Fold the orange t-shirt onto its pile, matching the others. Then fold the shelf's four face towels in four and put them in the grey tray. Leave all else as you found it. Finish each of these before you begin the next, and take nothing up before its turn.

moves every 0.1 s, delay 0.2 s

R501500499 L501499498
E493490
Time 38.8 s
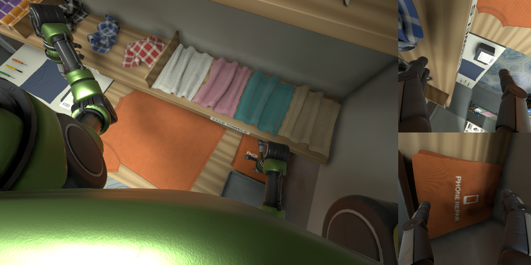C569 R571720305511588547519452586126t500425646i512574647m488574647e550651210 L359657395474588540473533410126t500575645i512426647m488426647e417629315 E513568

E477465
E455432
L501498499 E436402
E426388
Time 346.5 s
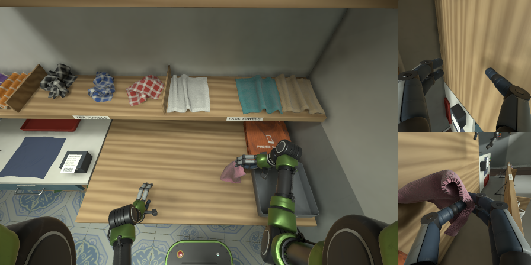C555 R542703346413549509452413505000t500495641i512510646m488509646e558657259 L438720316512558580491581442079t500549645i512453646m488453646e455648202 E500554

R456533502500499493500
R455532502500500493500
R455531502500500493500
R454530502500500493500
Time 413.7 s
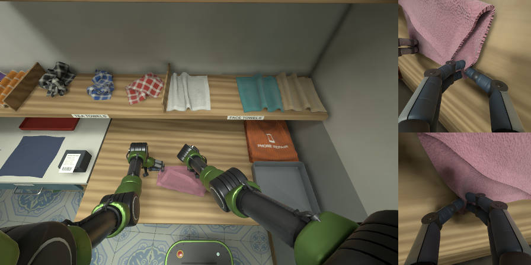C554 R494745360483598512402483496001t500491646i512509647m488508648e523635294 L444744359554584504417555493000t500508644i512494646m488491647e439648282 E500554

Rt500501499i500493499m500492498
R501501498t500510496i500492497m500490496
Rt500523488i500482491m500481490
Rt500534478i500473484m500473483
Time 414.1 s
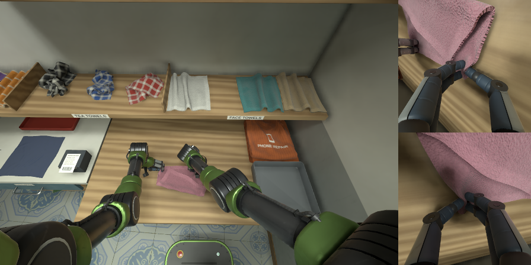C555 R493747360482598512402483496000t500490647i512507648m488506648e523638294 L444747360554584504417555493000t500508644i512494646m488491647e439651282 E500554

R501500497t500536475i500471483m500470482
Ri500472483m500471482
Rt500534476
hold
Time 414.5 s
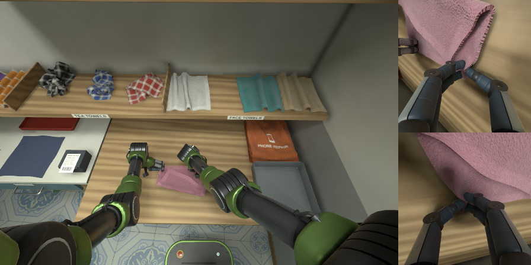C554 R494745360482598512402483496000t500492646i512506647m488505647e524636293 L444744359554584504417555493000t500508644i512494646m488491647e440648282 E500554

hold
R502498497499500502500 L501497498
R503496496499500505500 L501495497
R504492495497500509500 L501492496500501501500
R504488494496500512500t500530481i500476487m500475486 L502488494500502501500
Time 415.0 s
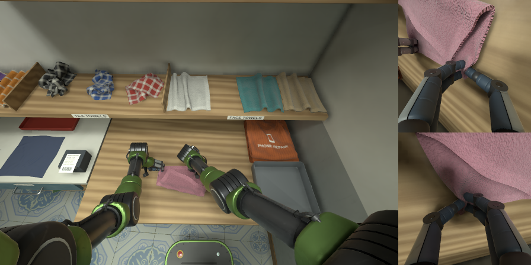C554 R493745360481598512402482496000t500493645i512506647m488505647e525637292 L444744359554584504417555493000t500508644i512494646m488491647e440649281 E500554

R506483493495501515500t500525486i500481490m500480489 L502484493500503501500
R507479492494501518500t500519490i500485493m500484492 L503480493500504501500
R509476491493501520500t500518491i500486494m500485493 L503476493501504502500
R509473492494501521500 L504474493501504501500
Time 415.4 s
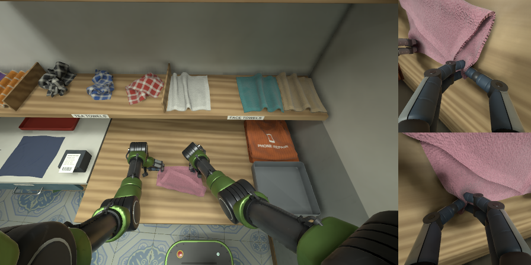C554 R494741358469595508405469498000t500492646i512506647m488505647e533644284 L445740358554584503416554495000t500508644i512494646m488491647e440650277 E500554

R510471492495501520500t500520490i500485493m500483492 L505471492500502498500
R511468492497501517500 L506469492500501495500
R513465492499501514500 L508466492500499492500
R515463492500502512500t500518491i500486493m500484492 L511463492501498490500
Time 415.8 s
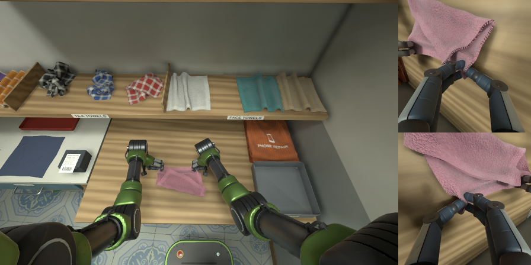C554 R497733355449586502414449502000t500492646i512506647m488506648e542649277 L446732356554584502416554498000t500508644i512494646m488491647e441652272 E500554

R517461492501502512500t500520490i500484493m500483492 L514461492501498489500
R519460492501502512500t500523488i500482491m500480490 L516459492500498488500
R520459494501502512500t500526485i500479489m500478488 L517459494500498488500
R520460495500502512500t500529482i500477487m500475486 L518460495500498488500
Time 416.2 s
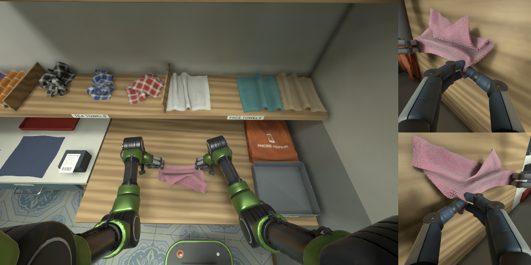C554 R501721353438578503422438503000t500493646i512506647m488506648e548653269 L449721354562579504422562497000t500508644i512494646m488491647e441654267 E500554

R520461498500503511500t500531479i500474485m500473484 L519460498501498488500
R521461499501503511500t500528482i500477487m500475486 L519461500501497488500
R521460502501504511500t500523486i500481490m500479489 L519460502501497489500
R522460504501504511500t500518491i500485493m500484492 L520460504501496489500
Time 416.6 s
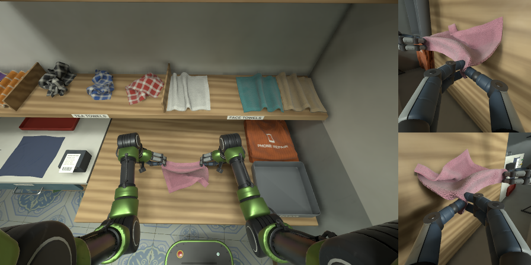C555 R506710352429570506430428505000t500493645i512506647m488506648e551657265 L455710353571570506430571495000t500507644i512494646m488491647e441657265 E500554

R523461507501504511500t500517491i500486493 L521461507501496489500
R524463510501504511500 L522463510501496488500
R524467513502504511500 L523466512501496488500
R524472514502504511500 L523471514502496489500
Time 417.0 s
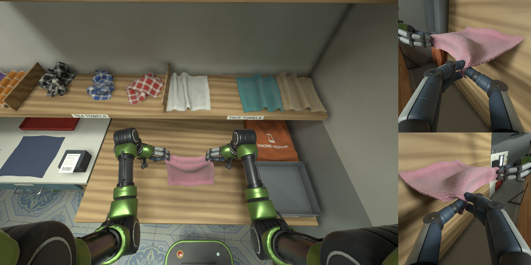C555 R513698354421561510440420507000t500493645i512506647m488506648e553657264 L461698354579561510440579493000t500507644i512494646m488492647e441657265 E500554

R522479516501503509500 L521478515501497491500
R519485516501502506500 L518486516501498494500
R515491515m500484492 L515491515
R511495513 L511495513
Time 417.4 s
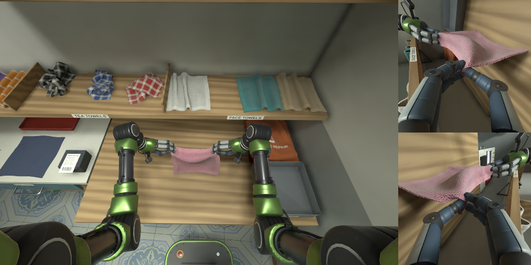C554 R521686359415551514449414508000t500493645i512506647m488506648e556654268 L469686359585551514449586492000t500507643i512494646m488492647e441653268 E500554

R507497509 L507497508
hold
hold
hold
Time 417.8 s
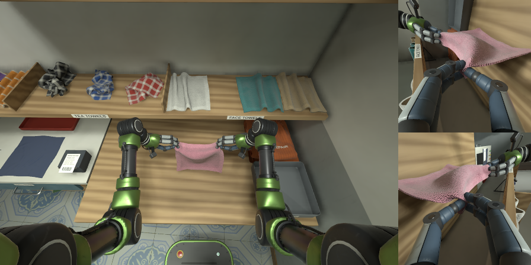C554 R524685363414550515451413508000t500493645i512506647m488506648e557653271 L472685363585550514451587492000t500507643i512494646m488492647e442652271 E500554

hold
hold
R500499499
L500499500
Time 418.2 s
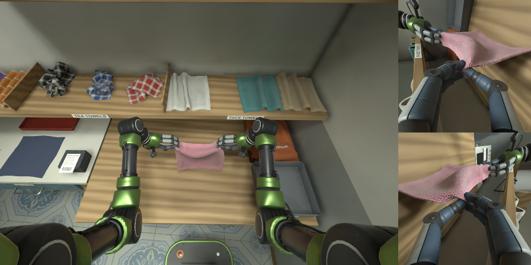C554 R525685364415550515451413508000t500493645i512506647m488506648e557653271 L472685364585550514451587492000t500507643i512494646m488492647e442652271 E500554

hold
hold
hold
hold
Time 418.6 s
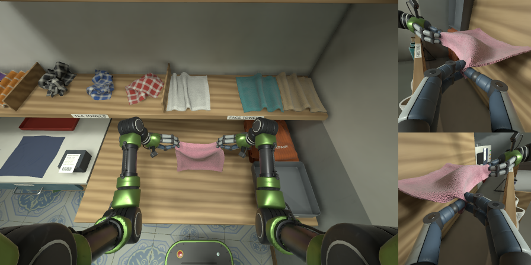C554 R524685364415550515451413508000t500493645i512506647m488506648e557653271 L472685364585550515451587492000t500507643i512494646m488492647e442652272 E500554

hold
hold
hold
hold
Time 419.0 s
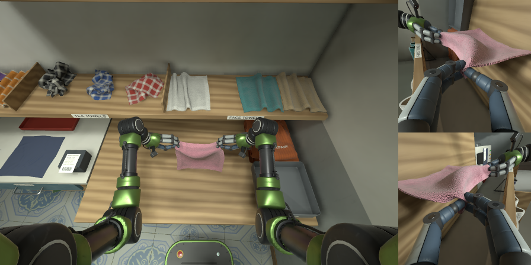C554 R524685364415550515451413508000t500493645i512506647m488506648e557653271 L472685364585550515451587492000t500507643i512494646m488492647e442652272 E500554

hold
hold
hold
hold
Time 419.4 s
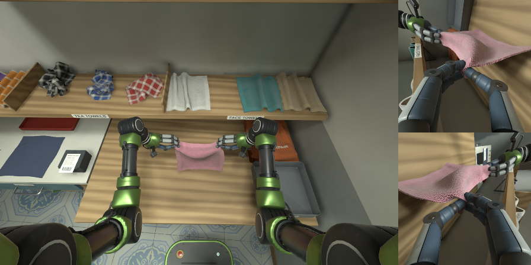C554 R524685364415550515451413508000t500493645i512506647m488506648e557653271 L472685364585550515451587492000t500507643i512494646m488492647e442652272 E500554

hold
hold
hold
hold
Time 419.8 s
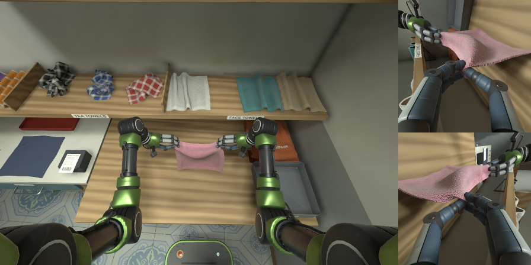C554 R524685364415550515451413508000t500493645i512506647m488506648e557653271 L472685364585550515451587492000t500507643i512494646m488492647e442652272 E500554

hold
hold
hold
hold
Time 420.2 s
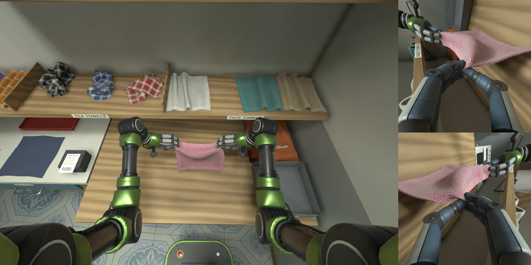C554 R524685364415550515451413508000t500493645i512506647m488506648e557653271 L472685364585550515451587492000t500507643i512494646m488492647e442652272 E500554

hold
hold
R501500505 L499500505
R502500510 L498500511
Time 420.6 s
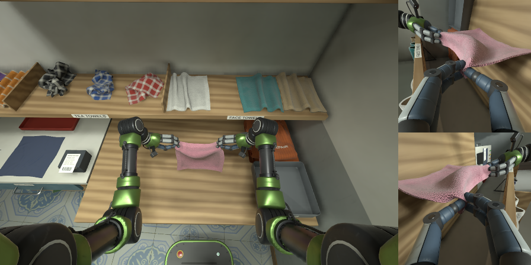C554 R524685364415550515451413508000t500493645i512506647m488506648e557653271 L472685364585550515451587492000t500507643i512494646m488492647e442652272 E500554

R504501516500501500500 L497501516
R505503516 L496504516
R505512508499500498500 L496512509500501502500
R504520497499499495500 L497520498499502505500
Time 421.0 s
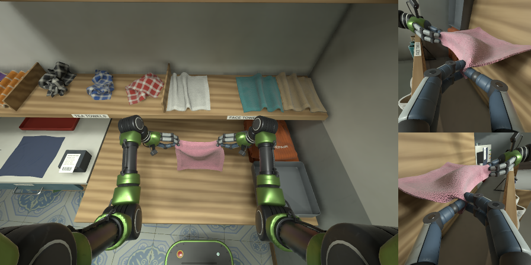C555 R525688367415550515451413508000t500493645i512506647m488506648e557654275 L471688368585550515451587492000t500507643i512494646m488492647e441653276 E500554

R502524485499497494500 L498524485499503507500
R501523476499496493500 L499523476499504507500
R500521470499496493500 L499521470500504507500
R500520467499496493500 L499520467500504507500
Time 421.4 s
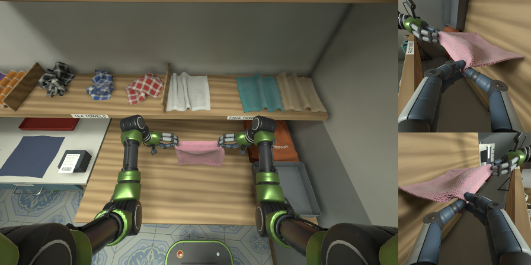C555 R526691366417554513447416509000t500493645i512506647m488506648e557652273 L471691367583554512447584492000t500507643i512494646m488492646e442651274 E500554

R500520467499497492500 L499521467500503508500m500527485
R500521468499497491500 L500522468499503509500
R500522470499497491500 L500523470499503509500
R500524470499497491500 L500523471499503509500
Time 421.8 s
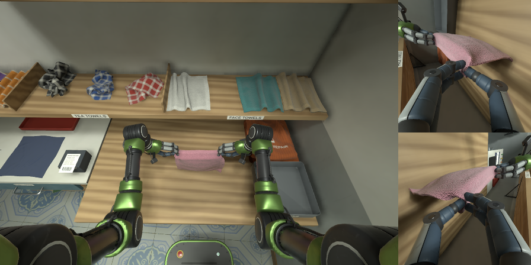C554 R526698357421561509440420507000t500493645i512506647m488506648e556654265 L470698357579561509440580494000t500507643i512494646m488492646e443654266 E500554

R500524470499497490500 L500524471499503509500
R500524470499497490500 L500524470499503510500
R500524470499497490500 L500524470499503510500
R500524471500497490500 L499524470500503511500
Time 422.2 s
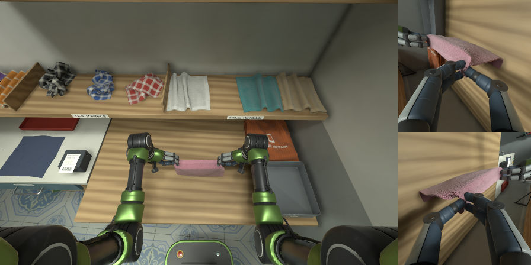C555 R526709347427569506432427506000t500493645i512506647m488506648e554658257 L470709348573568505432573495000t500507643i512494646m488493646e444658258 E500554

R500524471500498490500 L499524471500503511500
R499523471500498490500 L499523471500503510500
R500521473499498491500t500521489i500483492m500482491 L500521474500502509500
R500518477499498492500t500524487i500480490m500479489 L500519477500502508500
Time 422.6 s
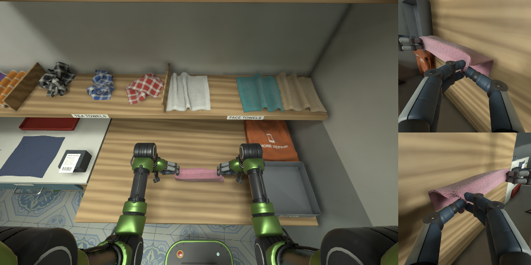C555 R526717338435576504424435504000t500493645i512507647m488506648e554659250 L470717339565576503424565497000t500507643i512494647m488493646e444659250 E500554

R500515482500498493500t500527484i500478488m500476487 L500515482500501507500
R500511486500498495500t500529481i500475486m500474485 L499511486500501505500
R500507492500499497500t500532478i500473484m500472483 L499506491
R501503496t500533477i500472483m500471482
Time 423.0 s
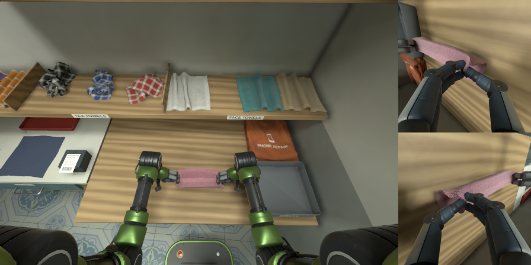C555 R526723331442581502419442503000t500493645i512507647m488506648e554659245 L470723332558581502419558498000t500507643i512493647m488493646e444659245 E500554

hold
hold
hold
R501500502500500499500 L500501503500500501500
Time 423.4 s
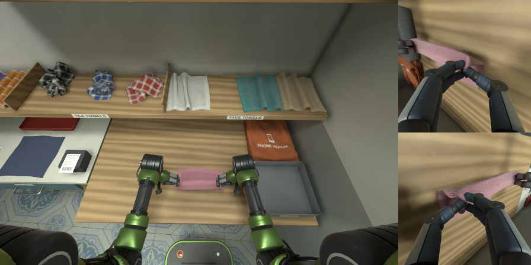C555 R526724330443582501418443502000t500493645i512507647m488506648e554659244 L470724331557582502418557499000t500507643i512493647m488493646e444659244 E500554

R501502506 L501503506
R501505511500499498500 L502506512499501502500
R502508516500499498500 L502508516499501502500
R502511520500498497500 L503511522500502503500
R502514524500498496500 L504514525500502504500
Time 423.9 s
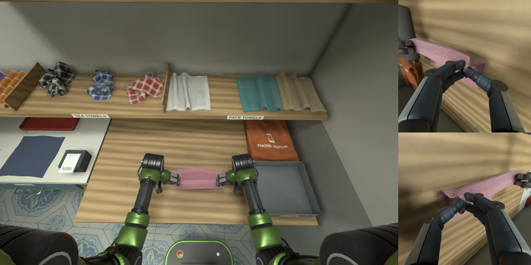C555 R526725332444583501417444502000t500493645i512507647m488506648e554659246 L470725332556583501417556499000t500507643i512493647m488493646e444659246 E500554

R502517525500499495500 L504517527500502505500
R502519525500499495500 L504519527500501505500
R502520524500500495500 L504520526500500505500
R501521524500500494500 L504521525500500506500
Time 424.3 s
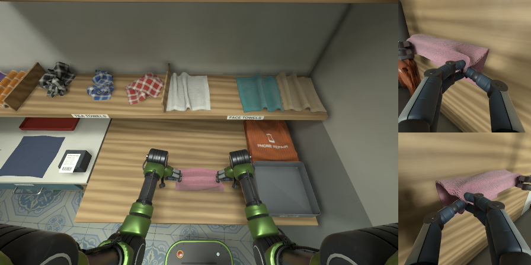C555 R526731339448585500415448501000t500493645i512507647m488506647e553658256 L471731340552585499415552500000t500507643i512494647m488493646e446658258 E500554

R500522523501500494500 L504522524500500506500
R500522522501500494500 L504522523501500507500
R500521518501500494500 L503521521501500506500
R500518515500500494500 L502518518501500506500
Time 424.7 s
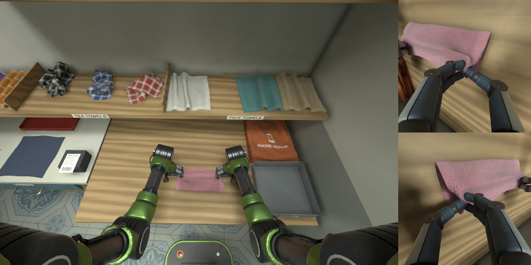C555 R527737346452588500412452501000t500493645i512506647m488506647e551657264 L472737347548588499412548500000t500507643i512494647m488493646e448656266 E500554

R500514511 L502514513
R500510508500500497500 L501510509500500503500
R500506505t500529482i500476487m500475486 L500506505500500502500
Rt500524486i500480490m500479489
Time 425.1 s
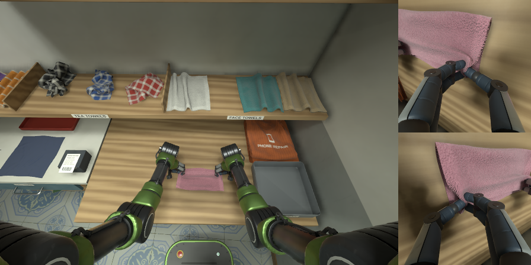C554 R527741352458591500409458501000t500494645i512506647m488506647e549652273 L474741354542591500409542500000t500507643i512494647m488493646e451650276 E500554

Rt500518491i500485493m500484492
Rt500517491i500486493 L500500499
hold
hold
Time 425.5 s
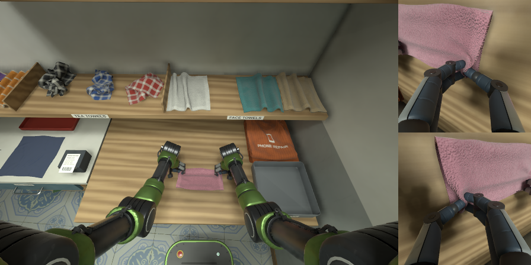C554 R527743353459591500409459501000t500493645i512507647m488506648e549651274 L474743355541591499409541500000t500507643i512494646m488493646e451650278 E500554

R501498500500500499500t500514493i500489495m500488494 L499498499500500501500t500474484i500523487m500522488
R502496500501500498500t500499498i500502498m500502498 L498496499501500502500t500492494i500506495m500505495
R502495500501500497500t500483500i500516500m500517499 L497495499501500503500t500514501i500485500m500485500
R502495499500500497500t500477500i500520499m500522499 L497495499t500523502i500479500m500478501
R503495498500500497500t500478501i500520500m500521500 L497495499500500503500t500526503i500477501m500477501
